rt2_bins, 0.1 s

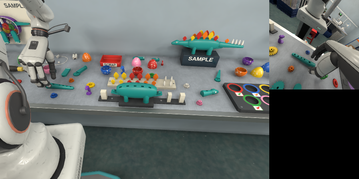R 506 97 47, -1 0 -100, -97 23 1, 41, tips 21 35 177, 34 98 178, 9 98 178, -14 57 94, -30 56 85. Base. Camera -129 -230 491, 76 -9 -65, -12 -99 1

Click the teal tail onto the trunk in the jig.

0 128 128 122 128 128 128 189 128 124 129 128 128 129 128 128 129 128 128 130 128 128 129 128 128 128
